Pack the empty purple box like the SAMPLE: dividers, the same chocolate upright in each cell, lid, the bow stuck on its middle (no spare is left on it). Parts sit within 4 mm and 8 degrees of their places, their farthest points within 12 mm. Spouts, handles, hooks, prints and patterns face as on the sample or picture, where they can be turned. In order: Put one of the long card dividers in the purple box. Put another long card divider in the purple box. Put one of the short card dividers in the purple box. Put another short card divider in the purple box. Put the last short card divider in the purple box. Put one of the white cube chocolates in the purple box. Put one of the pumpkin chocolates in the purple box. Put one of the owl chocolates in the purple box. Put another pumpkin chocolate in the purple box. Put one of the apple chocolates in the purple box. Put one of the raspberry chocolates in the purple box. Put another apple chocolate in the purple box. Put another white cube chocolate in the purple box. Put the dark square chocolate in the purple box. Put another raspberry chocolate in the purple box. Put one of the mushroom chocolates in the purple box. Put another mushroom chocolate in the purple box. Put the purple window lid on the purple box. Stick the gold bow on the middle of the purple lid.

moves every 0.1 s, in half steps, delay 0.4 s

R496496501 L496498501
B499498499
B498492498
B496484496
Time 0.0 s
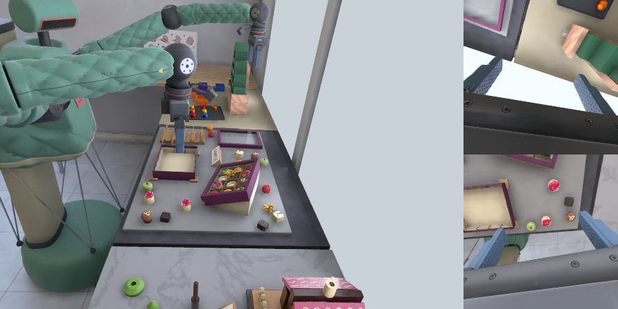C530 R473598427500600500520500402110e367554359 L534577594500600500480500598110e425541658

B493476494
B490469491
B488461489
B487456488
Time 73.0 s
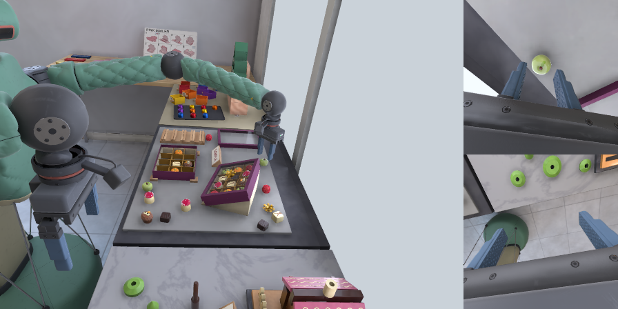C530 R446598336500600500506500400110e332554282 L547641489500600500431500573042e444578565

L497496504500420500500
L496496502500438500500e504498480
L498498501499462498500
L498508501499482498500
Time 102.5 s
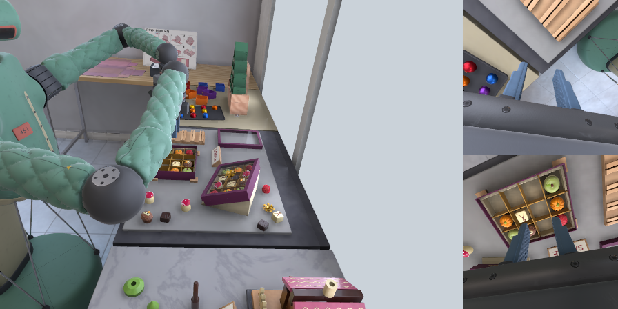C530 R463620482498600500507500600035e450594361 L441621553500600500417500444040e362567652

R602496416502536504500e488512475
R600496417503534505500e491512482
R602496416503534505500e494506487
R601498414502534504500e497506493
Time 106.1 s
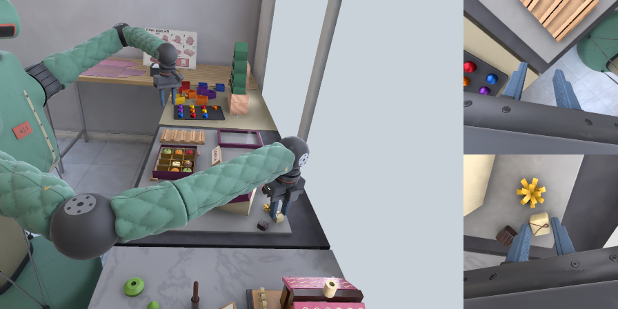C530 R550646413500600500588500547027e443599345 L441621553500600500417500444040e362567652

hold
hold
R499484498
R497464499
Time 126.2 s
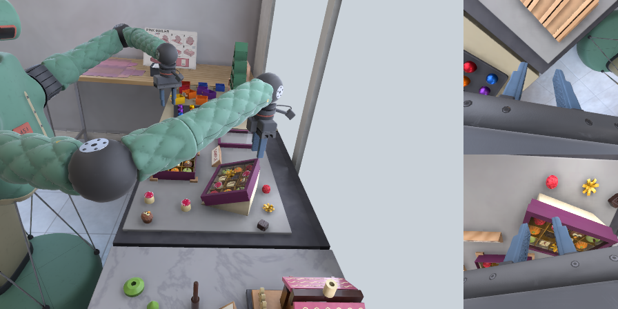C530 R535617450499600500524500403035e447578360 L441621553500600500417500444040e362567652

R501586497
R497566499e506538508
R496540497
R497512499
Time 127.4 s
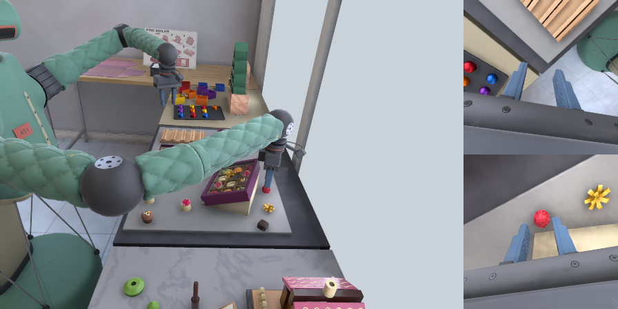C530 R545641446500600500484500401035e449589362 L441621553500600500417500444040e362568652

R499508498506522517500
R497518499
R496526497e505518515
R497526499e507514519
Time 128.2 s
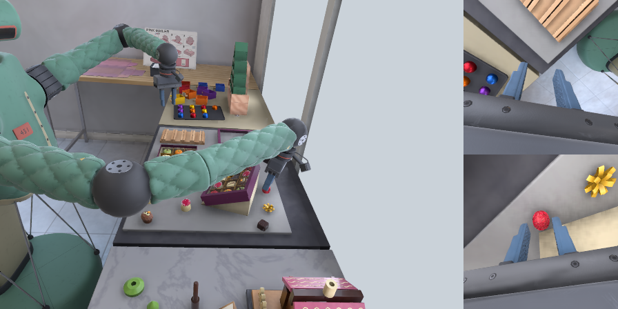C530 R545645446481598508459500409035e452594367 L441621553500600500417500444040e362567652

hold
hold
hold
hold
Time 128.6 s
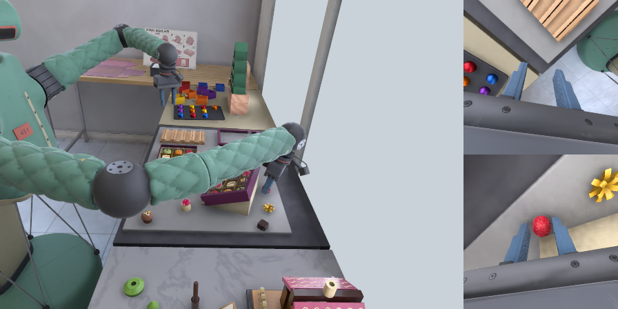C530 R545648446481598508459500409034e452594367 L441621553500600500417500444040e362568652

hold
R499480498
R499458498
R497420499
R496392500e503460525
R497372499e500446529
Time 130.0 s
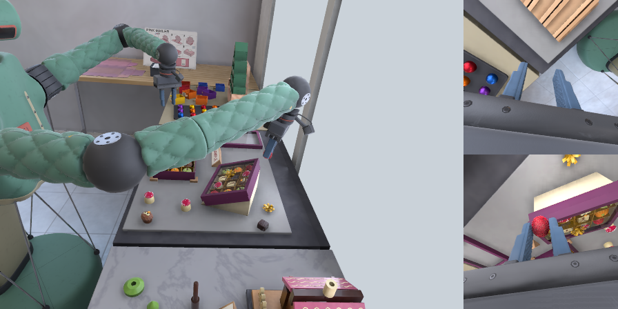C530 R539613447481598508461500408026e450578367 L441621553500600500417500444040e362567652

R355508521501478502500e481514456
R357526520501478502500e484520461
R358544519501478502500e486526467
R365562518501480502500e492538473
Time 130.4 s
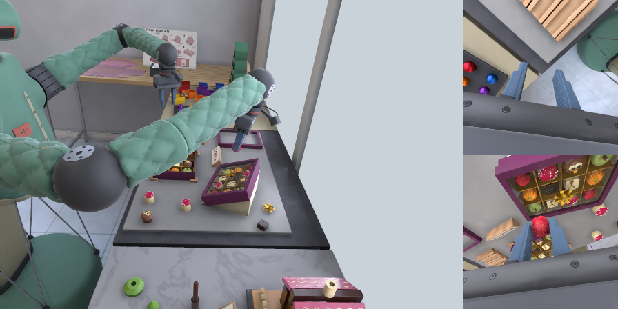C530 R512612451481598505475500403026e444578352 L441621553500600500417500444040e362568652

R369572518501480502500e494540478
R374576516501480502500e497542484
R380574518501482502500e499542489
R409556513501486502500e503530501
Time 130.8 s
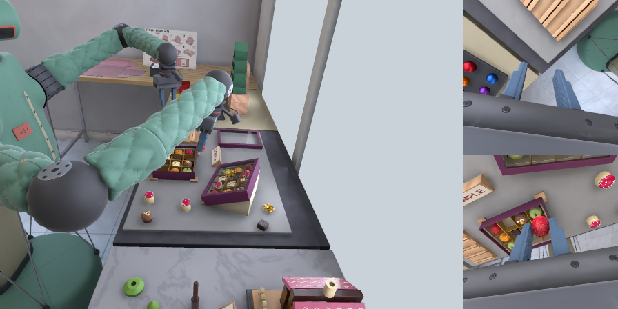C530 R483618455480598502490500400026e439580342 L441621553500600500417500444040e362568652

R437538508501490502500e504522503
R470514503e504516503
hold
hold
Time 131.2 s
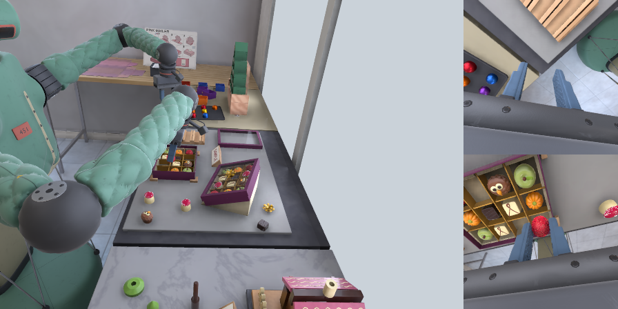C530 R458634459480598499503500400026e438587337 L441621553500600500417500444040e362567652

hold
R497508499
R496520497
R496526497
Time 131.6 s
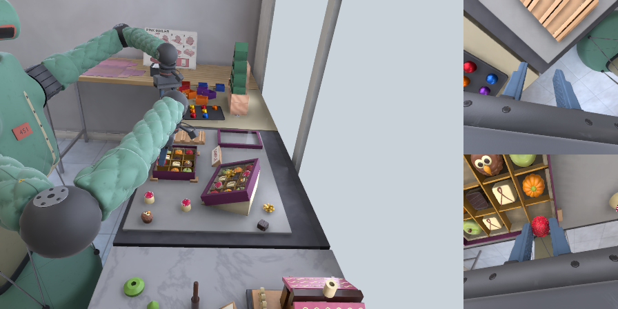C530 R453637459480598499506500400026e438590337 L441621553500600500417500444040e362567652

R498526496
R499518498
R499510498500500500503
hold
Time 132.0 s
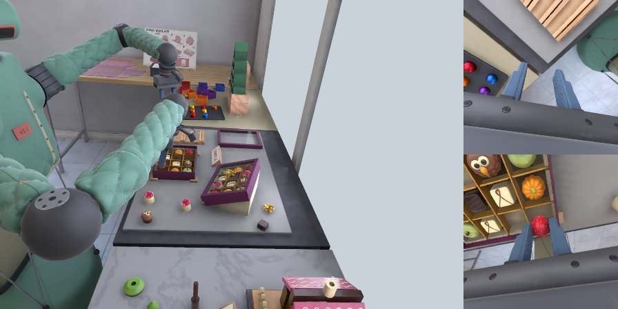C530 R453640459479598499506500400026e438591337 L441621553500600500417500444040e362567652

R497498499
hold
hold
hold
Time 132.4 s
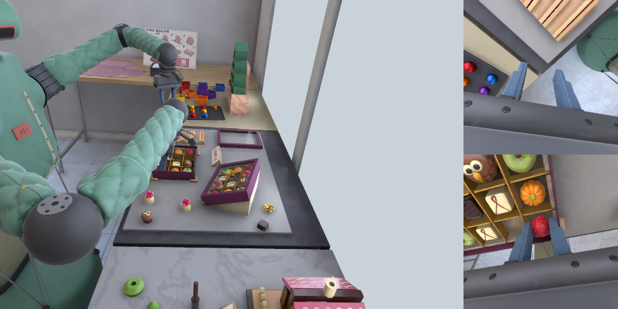C530 R453644459479598499506500400029e438593337 L441621553500600500417500444040e362567652

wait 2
R497494499
R497490499
R497478499
R500468496
R508470485499506498500
R521480465499514494512
R540490435499526489500e466492452
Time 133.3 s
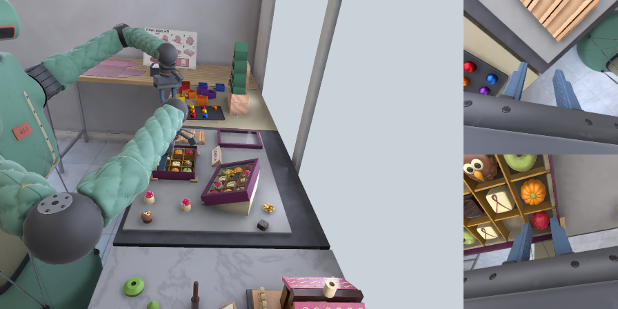C530 R453643459479598499506500400029e438593337 L441621553500600500417500444040e362567652

R557496406500536487500
R567498390499544485500
R573500383497548484500
R572504386494548483500e447502439
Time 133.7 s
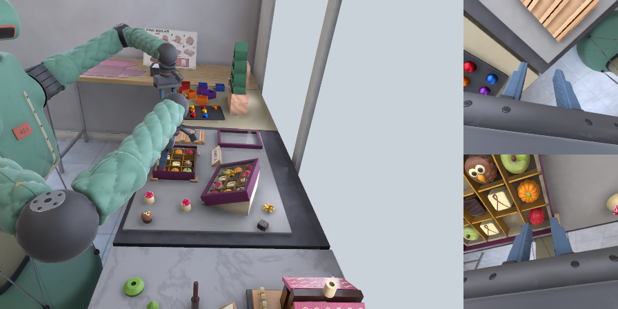C530 R455638457481598499501500400031e436591334 L441621553500600500417500444040e362567652

R565510396493542486500e454502451
R549510421495530489500e469504468
R530510448497520493500
R515504475
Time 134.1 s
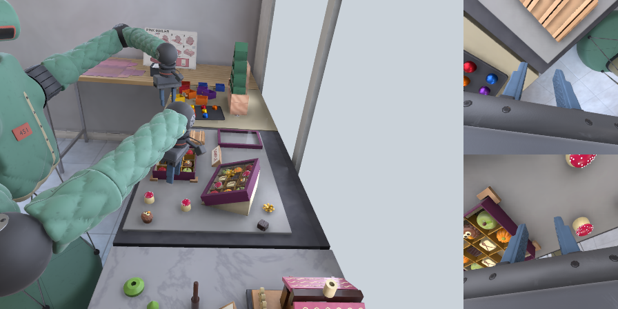C530 R469638436491600503472500404041e424590318 L441621553500600500417500444040e362568652

hold
R498498501
hold
hold
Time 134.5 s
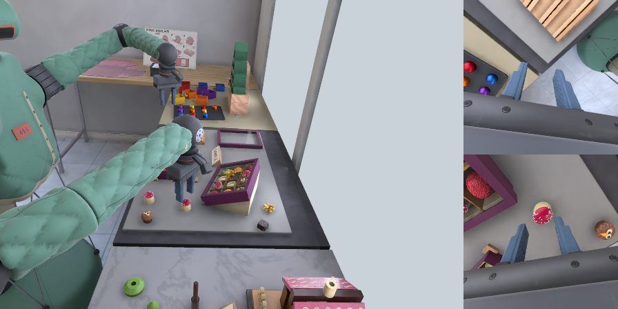C530 R479640419499600500450500413041e415591310 L441621553500600500417500444040e362568652

R497496499
hold
R498496501
R498496501
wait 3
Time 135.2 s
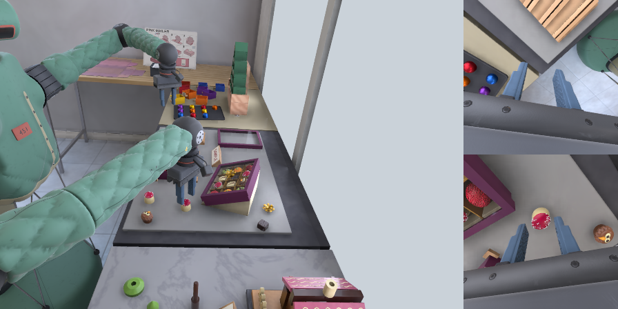C530 R480641418500600500449500414041e415591309 L441621553500600500417500444040e362568652

R497498499500488500500
R497498499500472500500
R497498499500450500500
R497496499500434500500
R497496499500440500500e508504507
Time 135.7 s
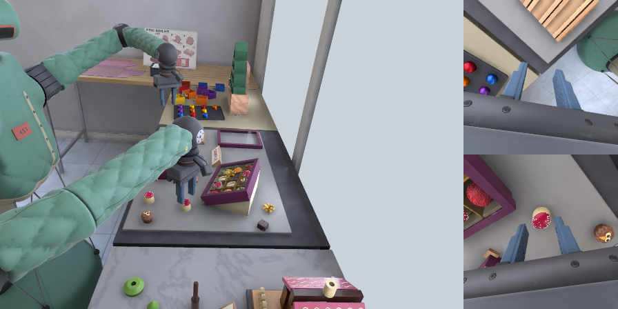C530 R480640418500600500449500414041e415591309 L441621553500600500417500444040e362568652

R499498498500458500500
R499506498500480500500
R497516499
R497520499
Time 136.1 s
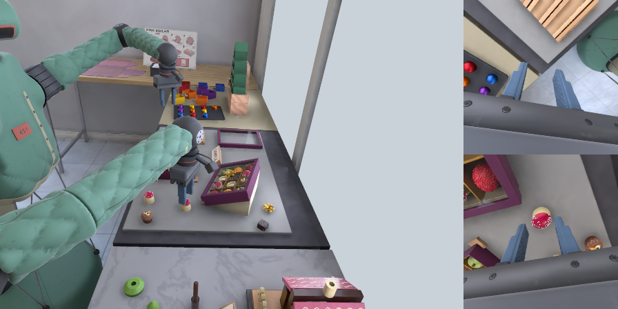C530 R480640418500600500479500402041e415592309 L441621553500600500417500444040e362568652

R497522499
R499514498
R499506498499500498491
R498498501
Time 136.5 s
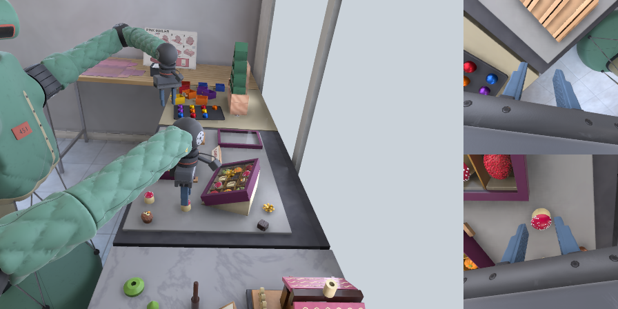C530 R480642418500600500498500400041e415592309 L441621553500600500417500444040e362567652

hold
hold
R499496498
hold
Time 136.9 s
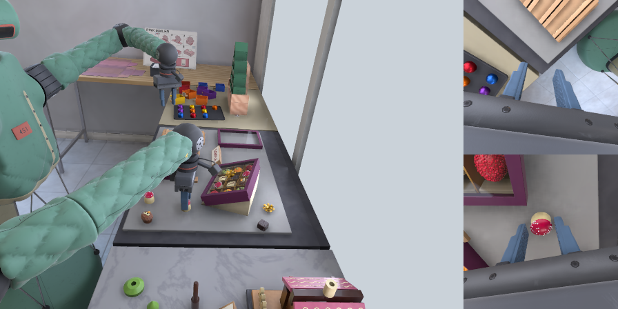C530 R480646418500600500498500400041e415594309 L441621553500600500417500444040e362567652

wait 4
R497498499
hold
R499498498
R499498498
hold
hold
R495482507500488500500
R490462516500470500500e513486514
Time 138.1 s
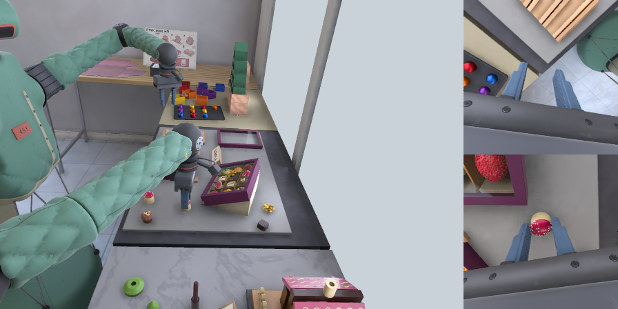C530 R480645418500600499498499400032e415594309 L441621553500600500417500444040e362567652

R480434532500444500500e519470522
R473418546500420500500
R469430555500404500500
R468456558501398502500
R467478560501392502500e537498540
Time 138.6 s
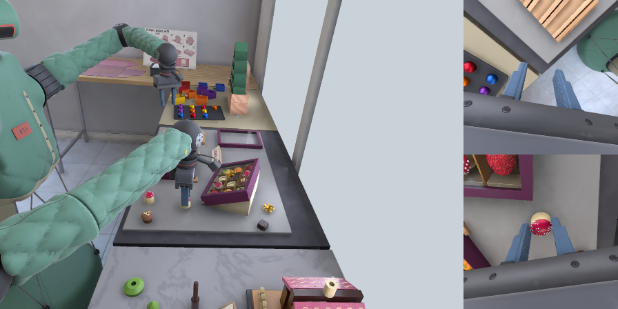C530 R479642419500600500508499400032e416592310 L441621553500600500417500444040e362567652

R469492559500392500500e538502542
R466498558500392500500e537508540
R464498559500392500500e538508546
R467498560500392500500e538510546
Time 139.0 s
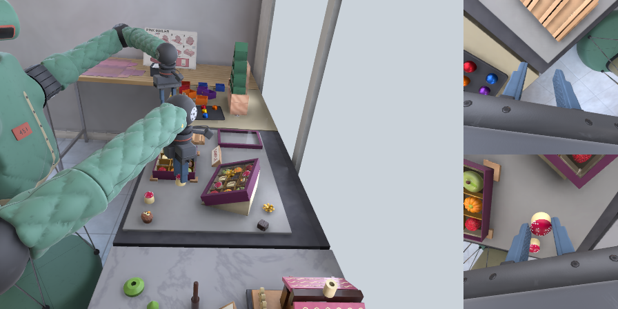C530 R473629430500600500566500425032e421588316 L441621553500600500417500444040e362568652

R468500558500394500500e537510549
R468500558500394500500e537512549
R466506558500392500500e536518547
R467510560500392500500e537518555
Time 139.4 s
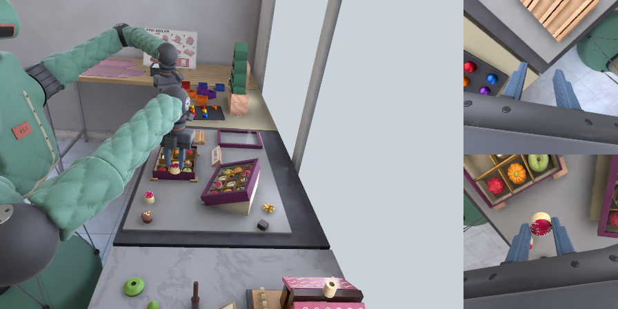C530 R467628443500600500600500493032e428588324 L441621553500600500417500444040e362567652

R466518558500394500500e535526550
R467522556501396502500e533528551
R470520550501406502500e529522546
R478514537502432499500
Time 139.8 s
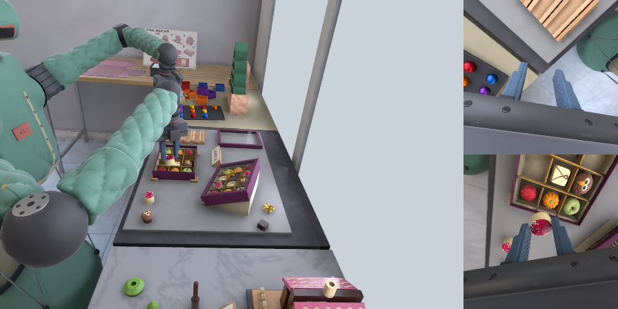C530 R460629455500600499577500564032e435589333 L441621553500600500417500444040e362568652

R484508523502456499500
R493502508502478499500
R498498501
R499498498500500500500
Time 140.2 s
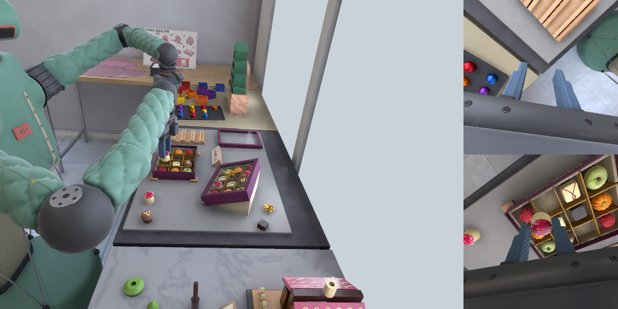C530 R454634467500600499515501599032e441593343 L441621553500600500417500444040e362567652

hold
R499500498
R497510499
R497524499
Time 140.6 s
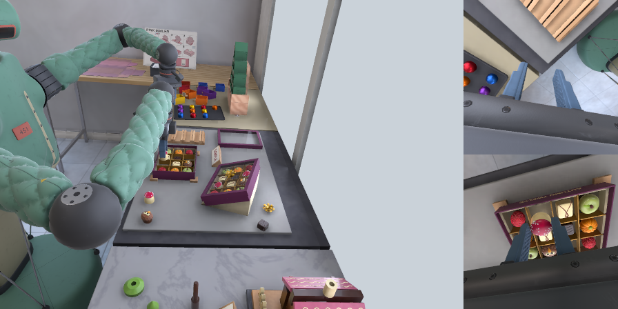C530 R453635470500600500494500600032e443594346 L441621553500600500417500444040e362567652

R498536496
R498536496
R499526498
R497512499500500500504
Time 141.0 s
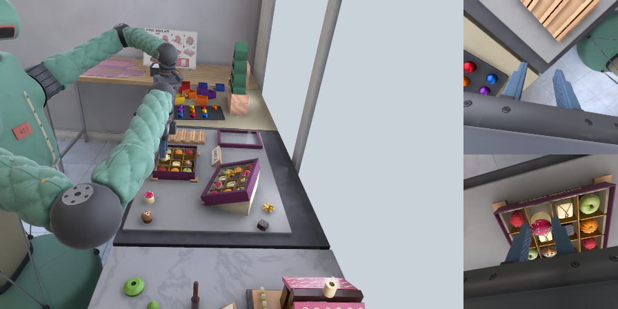C530 R453636471500600500494500600032e443595346 L441621553500600500417500444040e362567652

hold
hold
hold
hold
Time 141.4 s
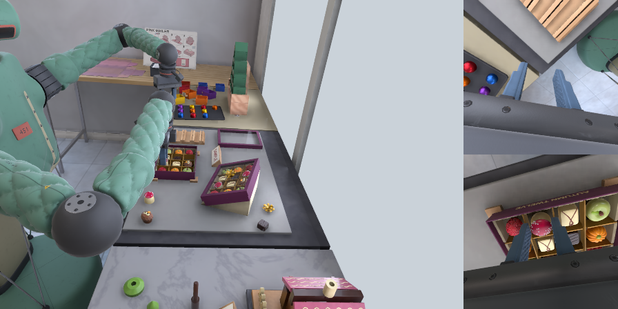C530 R453643470500600500494500600032e443599345 L441621553500600500417500444040e362567652

hold
hold
hold
hold
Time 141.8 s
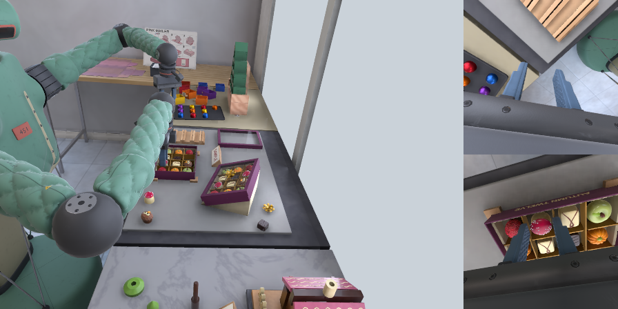C530 R452644470500600500494500600036e443599346 L441621553500600500417500444040e362567652

R499482498
R498466496500502500500
R497464484500514500500
R497474461500530500500
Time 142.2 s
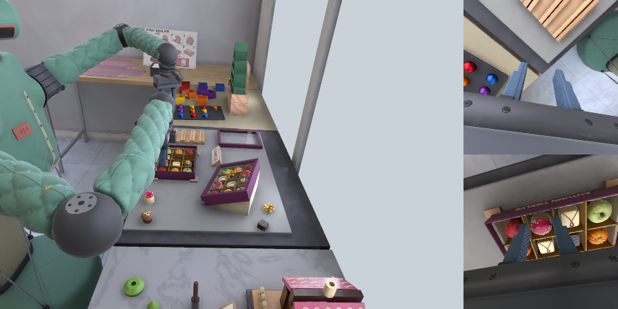C530 R453644470500600500494500600036e443599346 L441621553500600500417500444040e362567652

R496484427500560500500e463488436
R494492394500586500500
R492498373500606500500
R492500368500610500500
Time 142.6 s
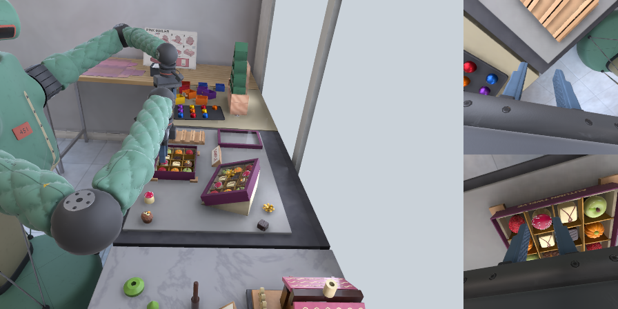C530 R452639469500600500498500600036e443597345 L441621553500600500417500444040e362567652

R495504369499610498500e410502395
R495510383499600498500e413500411
R495510411500576500500 Le511498495
R497508442500550500500e456510459
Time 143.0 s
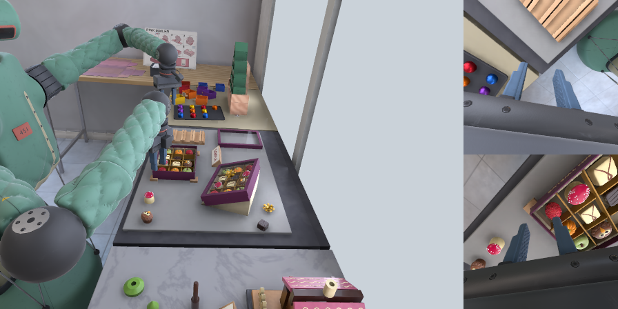C530 R452638450500600500551500586036e431595327 L441621553500600500417500444040e362567652

R499500474498524501500e486510485
hold
hold
hold
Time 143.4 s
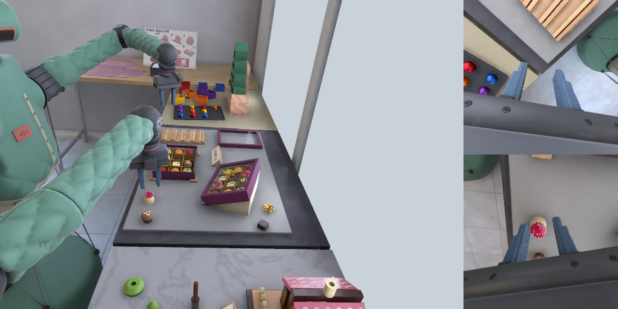C530 R451640427500600500594500533036e413595307 L441621553500600500417500444040e362569652

hold
hold
R497506499
R497516499
